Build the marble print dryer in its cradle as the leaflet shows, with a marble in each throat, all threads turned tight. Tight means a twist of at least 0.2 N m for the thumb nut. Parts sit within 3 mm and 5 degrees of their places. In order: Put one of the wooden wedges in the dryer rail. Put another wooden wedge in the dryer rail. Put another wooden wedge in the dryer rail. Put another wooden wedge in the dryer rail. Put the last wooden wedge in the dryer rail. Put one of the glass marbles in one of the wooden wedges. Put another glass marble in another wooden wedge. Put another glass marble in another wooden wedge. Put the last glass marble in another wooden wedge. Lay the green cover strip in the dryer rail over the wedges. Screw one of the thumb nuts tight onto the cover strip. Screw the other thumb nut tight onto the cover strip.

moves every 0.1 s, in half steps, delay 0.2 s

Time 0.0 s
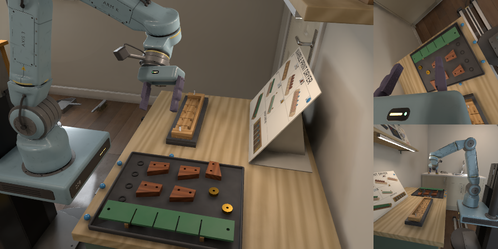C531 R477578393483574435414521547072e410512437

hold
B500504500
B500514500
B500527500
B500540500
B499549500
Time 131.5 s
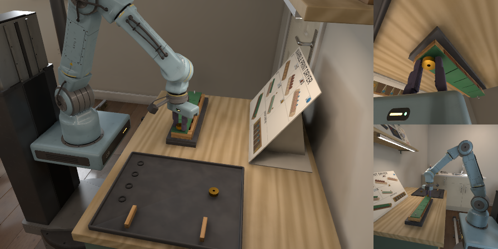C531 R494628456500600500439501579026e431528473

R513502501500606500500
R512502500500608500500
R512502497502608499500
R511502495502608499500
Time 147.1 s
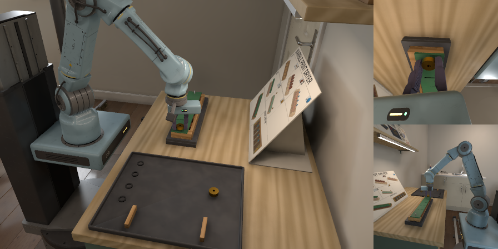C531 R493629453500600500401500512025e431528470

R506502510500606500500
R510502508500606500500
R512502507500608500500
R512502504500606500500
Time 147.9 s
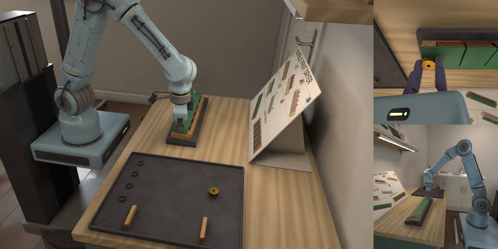C531 R496629456500600500516500599025e436528479

R511502491500610500500
R508502490500612500500
R507502488500612500500
R504502488500612500500
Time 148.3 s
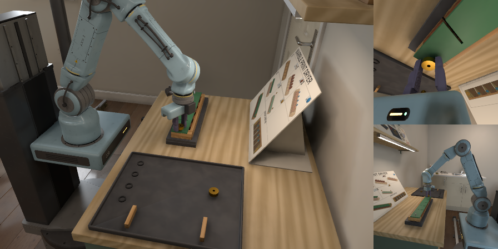C531 R499629455500600499584500554025e439529483

R501502487502610499500
R497504488502610499500
R495504489500610500500
R494504490500612500500
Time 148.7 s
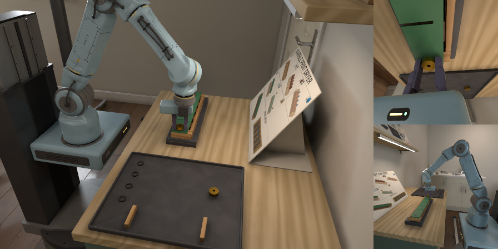C531 R499629452500600500596500473025e442530486

R490504492500612500500
R490504495501608502500
R490504499501598502500
R489504502500592500500
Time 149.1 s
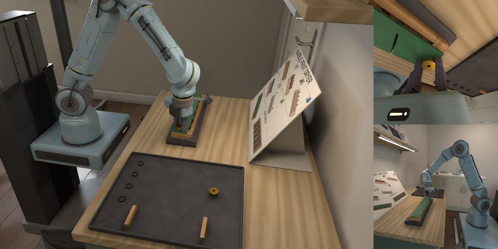C531 R497629450500600500545500411025e444531491

R489504505500590500500
R490502506501588502500
R492502505501588502500
R493502507500584500500
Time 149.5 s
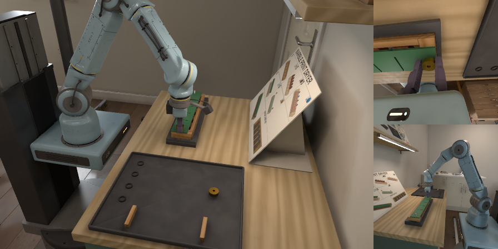C531 R496629450500600499477500403026e446532497

R495504508500576500500
R494504506500560500500e519516538
R495502503500538500500e520516535
R497502502500520500500
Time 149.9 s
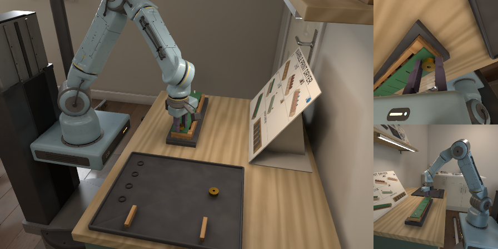C531 R494629451500600499427500432026e449535504

R498502501501508502500
hold
hold
R496502498500500500514e504506507
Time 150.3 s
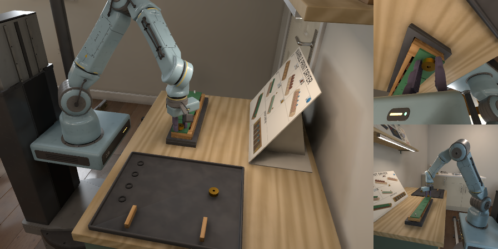C531 R493629451500600500419500442026e451536507

R495502496e506508510
R492502495e508506509
R495500496e508506509
hold
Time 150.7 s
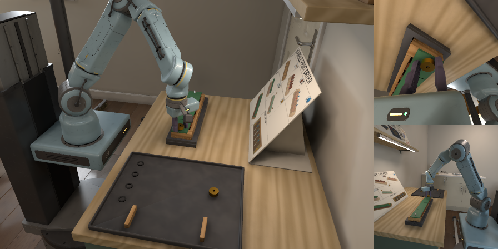C531 R493629451500600500419500442040e452537508

hold
hold
R500490500
R499478498e495498510
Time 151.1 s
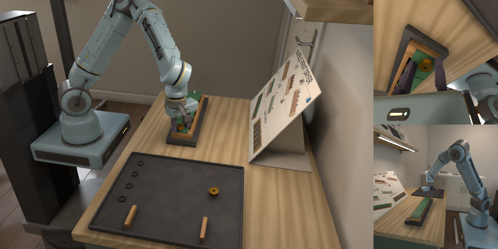C531 R492629450500600500419500442040e452538509

R501468497500496500500e495500515
R504466495500486500500e492494503
R509476485500466500500e492490479
R513488473500446500500
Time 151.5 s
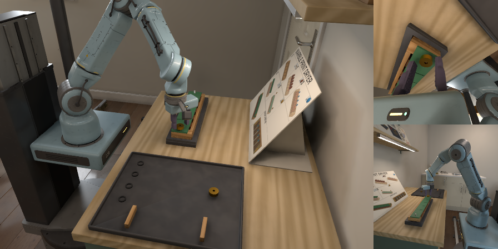C531 R492624450500600500420500440040e451537511

R519498462500428500500
R523498457500414500500
R524500456500412500500
R524500456500410500500
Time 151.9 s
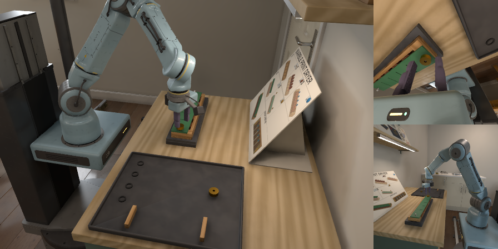C531 R496622443500600500455500411040e451535500

R523500454502408499500
R523500454502408499500
R525500453499408498500
R524500456499410498500
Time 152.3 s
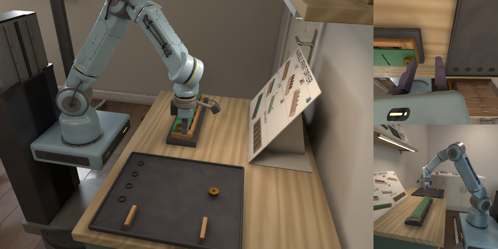C531 R501622434500600500522500402040e452536488

R524500456500408500500
R524500456500410500500
R523500454499408498500
R523500454500408500500
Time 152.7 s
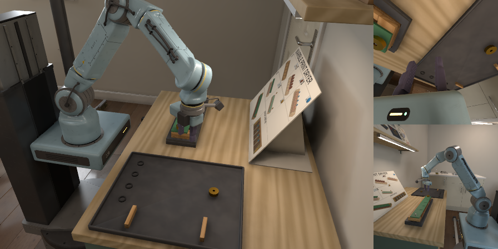C531 R506622424500600500579500439040e454539477

R523498454500410500500
R526500455499408498500
R523500454499408498500
R523500454500408500500
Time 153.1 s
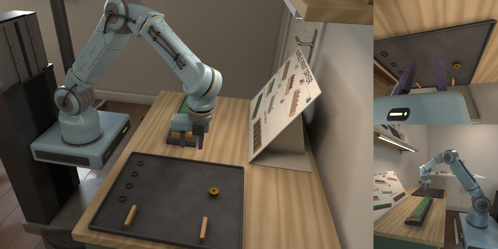C531 R511622414500600500600500503040e456543465

R523500454500408500500
R523502457499410498500
R523506457499410498500
R521512458499416498500
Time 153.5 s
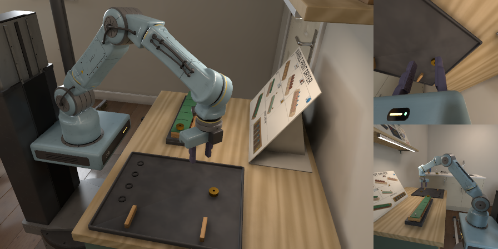C531 R516622404500600500574500567040e457549454

R519522467500432500500
R513528475500450500500
R508532486499474498500
R501534494499490498500
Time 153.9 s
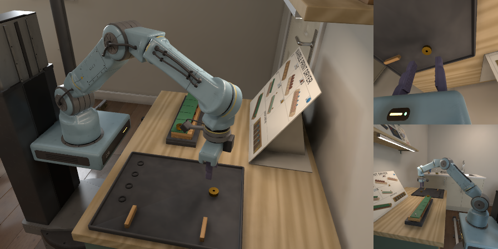C531 R520625396499600500526500596040e459556446

R500532500
R500526500
R500514500
R501510502
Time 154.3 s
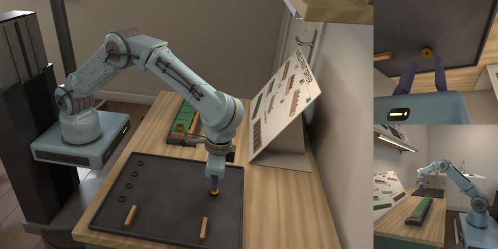C531 R521632395500600500518500598040e460558444

hold
R500502500
hold
hold
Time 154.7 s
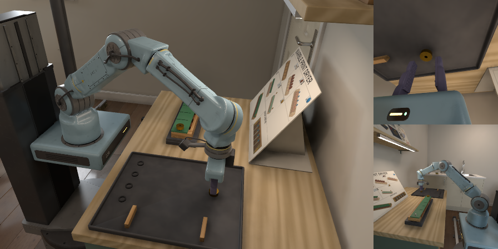C531 R521634395500600500518500598040e460559444

hold
R499504498
R499510498
R499512498
R501512497
R500518496
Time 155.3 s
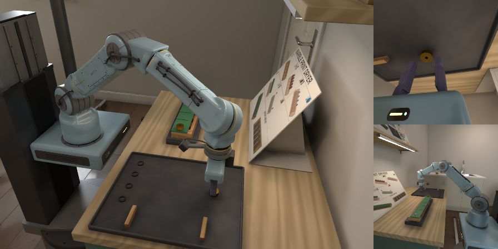C531 R521636394500600500518500598040e460559444

R498522494
R498520494
R498512494
R500506496
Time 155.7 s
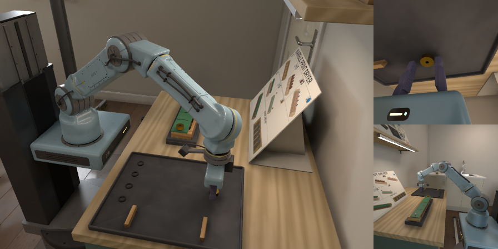C531 R520639393500600500518500598040e461561442

hold
hold
R500500500500500500478
hold
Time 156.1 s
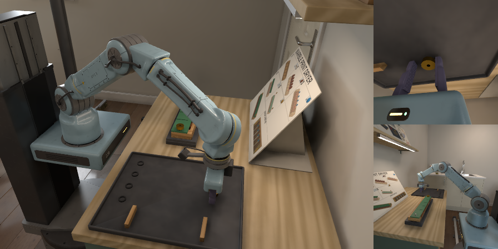C531 R520641393500600500518500598040e461562442

hold
hold
hold
hold
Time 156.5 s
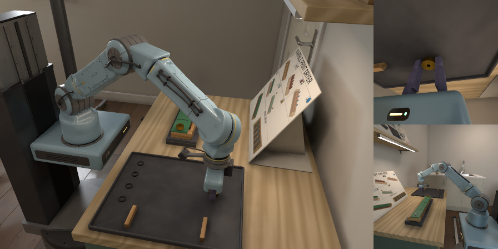C531 R520641393500600500518500598026e461562442

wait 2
R500490500
R500476500
R500454500
R500438500500498500500
R498428508500492500500
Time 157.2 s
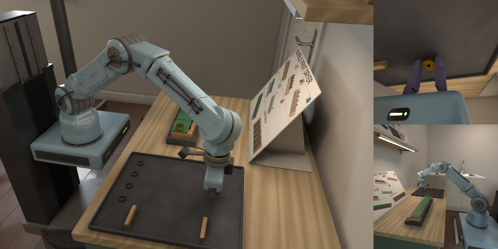C531 R520637393500600500519500598026e460560443

R498430520500484500500
R496448545500466500500
R493470571501448502500
R491486594501430502500
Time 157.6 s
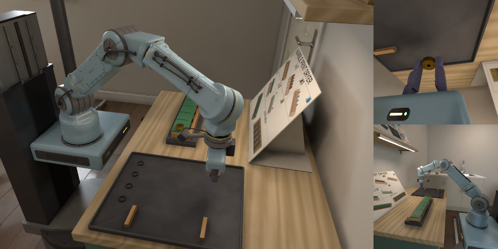C531 R520622396501600499509501600026e457553447

R490494608500416500500
R488498615499412498500
R488498619500410500500
R488500619500410500500
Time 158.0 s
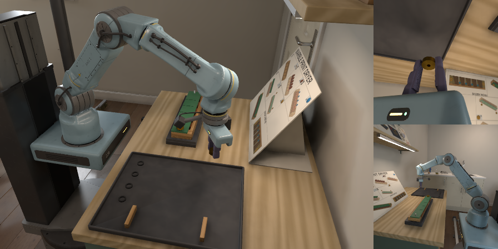C531 R518620417500600500455500590026e449542456

R490500615500412500500
R489498616500410500500
R488500615500412500500
R487500617500412500500
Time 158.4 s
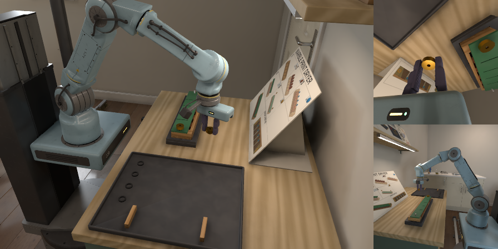C531 R516620443500600500409500541026e444535464

R489498616500412500500
R490500615501412502500
R490500615503412501500
R488500615502412499500
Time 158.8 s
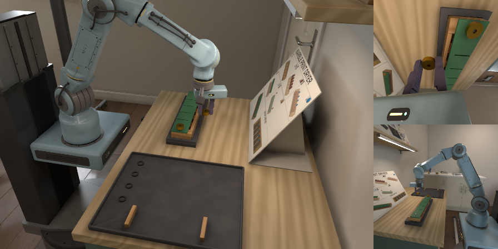C531 R514620468500600499403500474026e441532471

R488500615500412500500
R489500616500414500500
R490500615500412500500
R489502609500416500500
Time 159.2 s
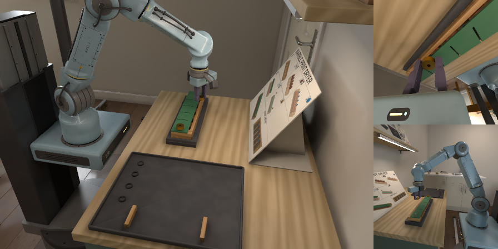C531 R512620494500600500441500419026e442531476

R490506599501424502500
R493508575501444502500
R497510552502462499500
R498510527502480499500
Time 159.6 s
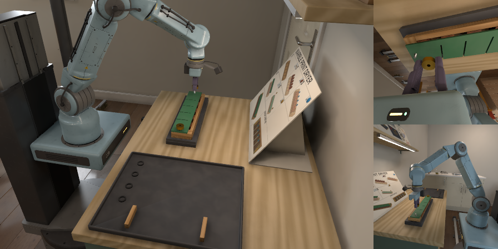C531 R509621516500600500497499400026e447534480

R498508508
R500506500
R501504497500500500500
R500502500
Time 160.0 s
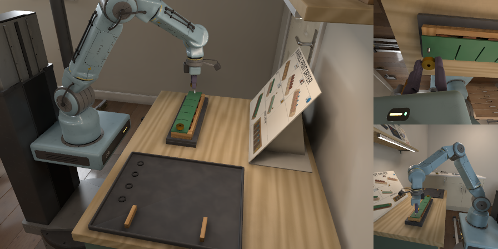C531 R509623521500600500510500400026e449535481

hold
R500500500
hold
hold
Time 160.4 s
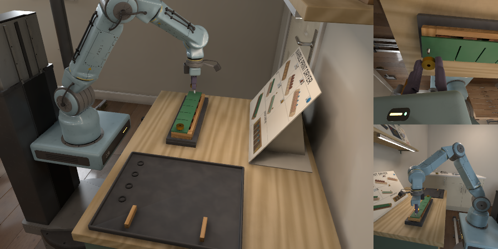C531 R509623521500600500510500400026e449535481

hold
R503502501
R508506502
R508508502
R508508502
R506508501
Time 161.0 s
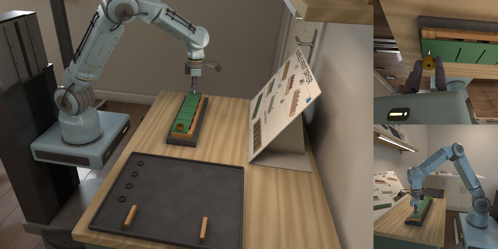C531 R510624521500600500510500400026e451536481

R503510501
R498508501
R500508500
R500508500
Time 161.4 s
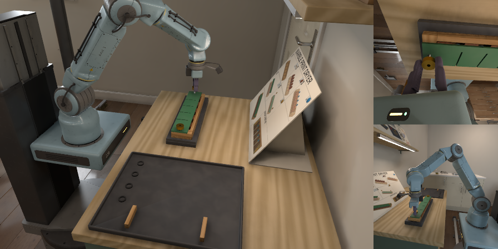C531 R511626522500600500510500400026e452537481

R500510500
R500508500
R500506500
hold
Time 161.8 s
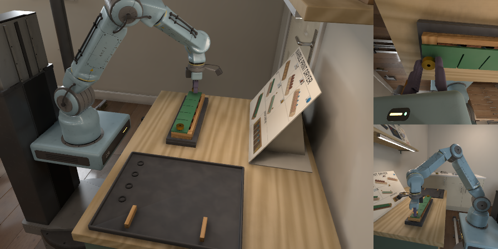C531 R511628522500600500510500400026e453537481

hold
R496502500500536500500
R491502501500574500500
R488502503500594500500
R489502505500604500500
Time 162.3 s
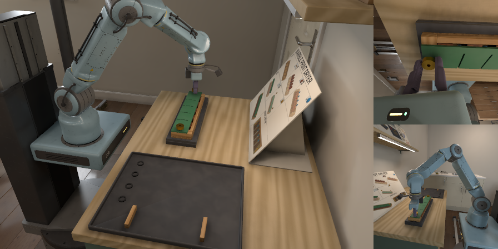C531 R510628522500600500491500400026e452536483

R488502508500606500500
R491502508501606502500
R493502512501610502500
R496502512500608500500
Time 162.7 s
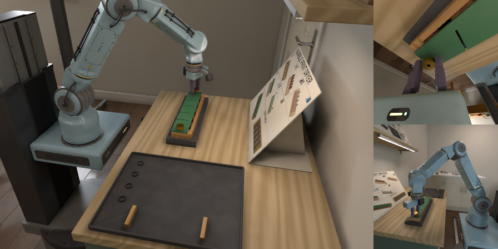C531 R508628523500600500424500435026e448533489

R497502514500608500500
R499502513500608500500
R503502512500608500500
R505502511501608502500
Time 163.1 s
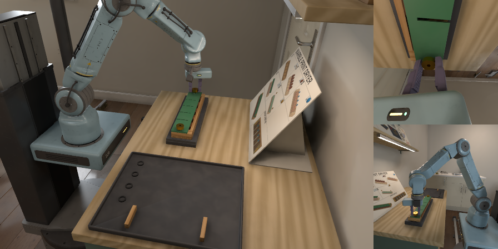C531 R507628525500600500401500512026e446532496

R506502510501610502500
R508502509501608502500
R512502507499610503500
R512502504499610503500
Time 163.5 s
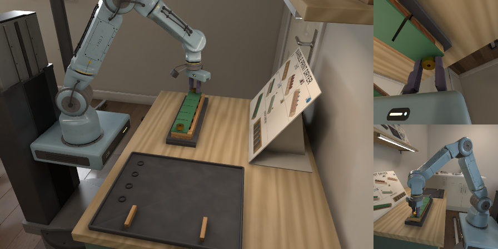C531 R509628528501600500441500581026e445532502

R513502501500614500500
R513502499500614500500
R511502495500614500500
R510502494500614500500
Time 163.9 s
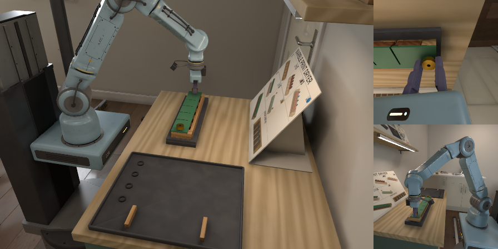C531 R511628528500600500521500598026e446533508

R509502492500614500500
R508502490501616502500
R504502488501614502500
R501502487500612500500
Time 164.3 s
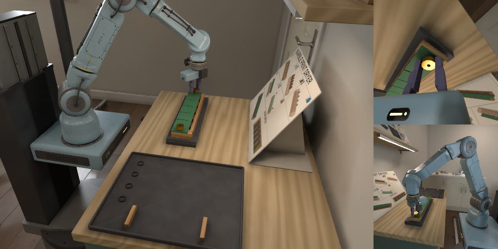C531 R513628527500600500588500547026e445534513

R499504487498614501500
R497504488498616501500
R494504490500614500500
R492504491500614500500
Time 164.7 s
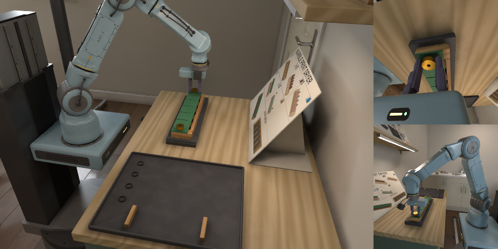C531 R514628524500600500593500464026e444535519

R488504493500614500500
R488504496500614500500
R487504499499608503500
R488504500499596503500
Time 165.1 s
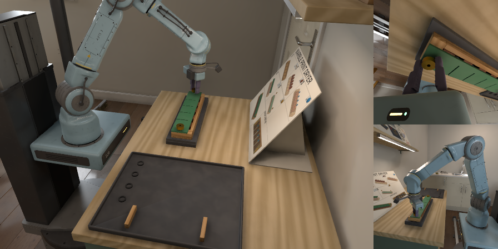C531 R512628522501600500532500405026e441535525

R491504501500574500500e490514544
R497504502500536500500
hold
R500504500
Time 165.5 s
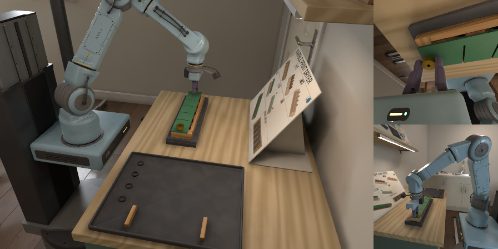C531 R510628522500600500471500404026e439537533

hold
R500504500498498501511
R499504498
R501504497500482500500e501506509
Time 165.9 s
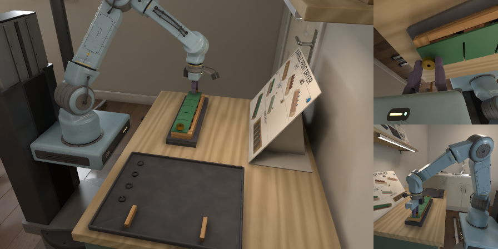C531 R510628522500600500470500405027e439537533

R506500494500450500500
R511500495500420500500
R515498498502398499500
R515500505502390499500
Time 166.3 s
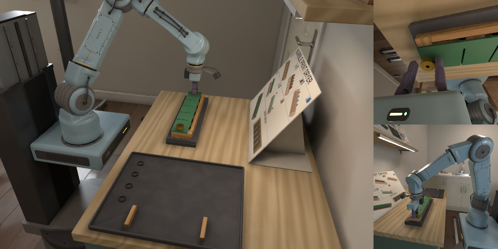C531 R511629521500600500504500400037e440537531

R514498508500386500500
R514500510500384500500
R510500512500388500500
R507498515500388500500
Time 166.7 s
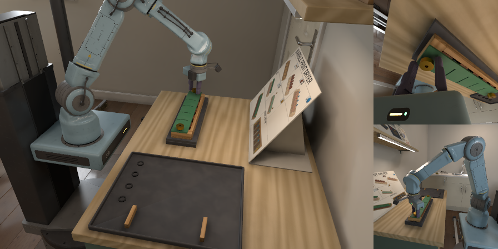C531 R514629522500600500578500438037e443536523

R504498517500388500500
R499500517502388499500
R496500517502386499500
R492500514500388500500
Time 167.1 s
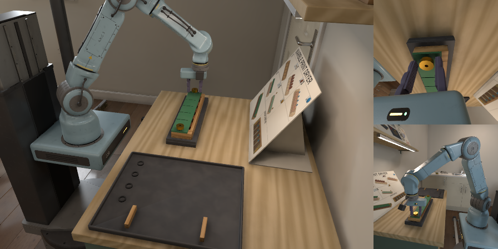C531 R515629526500600500598500518037e445535517

R490500514500386500500
R486500511500386500500
R485500507500388500500
R484500505500388500500
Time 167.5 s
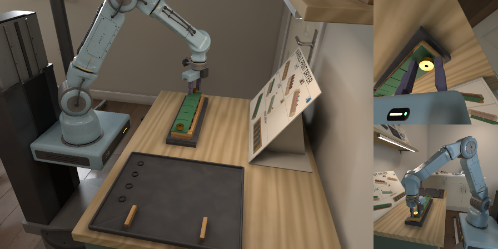C531 R513629529500600500550500587037e445534512

R484500501500386500500
R483500496500388500500
R484500494500390500500
R486498492500390500500
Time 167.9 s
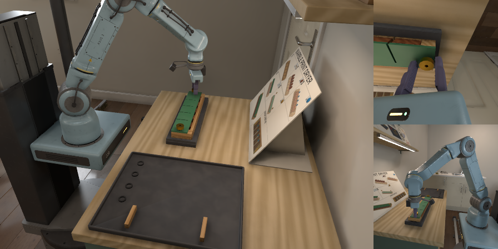C531 R509629529500600500468500595037e445533506

R488500489502390499500
R491500486502392499500
R495500484500394500500
R498500485500396500500
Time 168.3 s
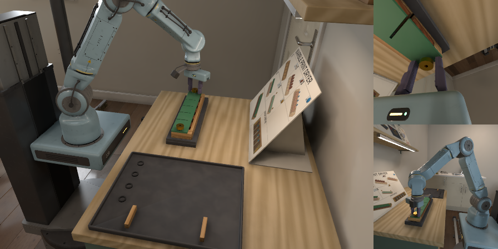C531 R507629527500600500408500540037e445532499

R501500483500396500500
R504500483500398500500
R508500486502398499500
R509500487502398499500
